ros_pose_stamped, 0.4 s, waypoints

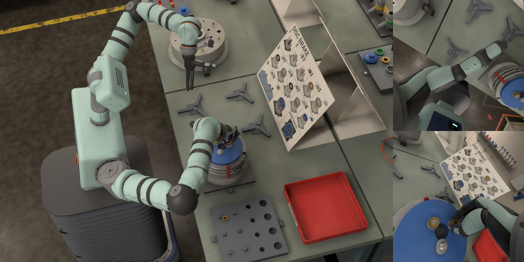R 494 -127 1036, 0 0 -100, 90 44 0, 10, tips 13 28 104, 18 50 105, 4 52 105. L 419 112 1112, -21 -89 -41, 9 -44 89, 71, tips 101 -4 42, 19 -89 104, 4 -85 108. Base. Camera 246 -1158 2545, 8 59 -80, 97 -23 -7
right_pose: {position: {x: 0.4938, y: -0.1275, z: 1.0365}, orientation: {x: 0.531, y: 0.847, z: 0.002, w: 0.000}}
right_gripper: {position: 0.0100}
right_thumb: {thumb_x: 0.0127, thumb_y: 0.0282, thumb_z: 0.1042}
right_index: {index_x: 0.0176, index_y: 0.0499, index_z: 0.1052}
right_middle: {middle_x: 0.0038, middle_y: 0.0517, middle_z: 0.1049}
left_pose: {position: {x: 0.4191, y: 0.1116, z: 1.1121}, orientation: {x: 0.841, y: -0.018, z: -0.112, w: 0.529}}
left_gripper: {position: 0.0712}
left_thumb: {thumb_x: 0.1008, thumb_y: -0.0035, thumb_z: 0.0423}
left_index: {index_x: 0.0192, index_y: -0.0894, index_z: 0.1040}
left_middle: {middle_x: 0.0039, middle_y: -0.0854, middle_z: 0.1078}
base: {forward: 0.0000, left: 0.0000, turn_left: 0.000}

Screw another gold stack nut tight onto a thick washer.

right_pose: {position: {x: 0.4938, y: -0.1269, z: 1.0333}, orientation: {x: 0.615, y: 0.788, z: 0.002, w: 0.000}}
right_gripper: {position: 0.0000}
right_thumb: {thumb_x: 0.0138, thumb_y: 0.0392, thumb_z: 0.1009}
right_index: {index_x: 0.0171, index_y: 0.0433, index_z: 0.1031}
right_middle: {middle_x: 0.0041, middle_y: 0.0468, middle_z: 0.1030}
left_pose: {position: {x: 0.4191, y: 0.1115, z: 1.1121}, orientation: {x: 0.841, y: -0.018, z: -0.112, w: 0.529}}
left_gripper: {position: 0.0715}
left_thumb: {thumb_x: 0.1010, thumb_y: -0.0037, thumb_z: 0.0421}
left_index: {index_x: 0.0191, index_y: -0.0899, index_z: 0.1040}
left_middle: {middle_x: 0.0038, middle_y: -0.0862, middle_z: 0.1071}
base: {forward: -0.0002, left: 0.0000, turn_left: 0.000}
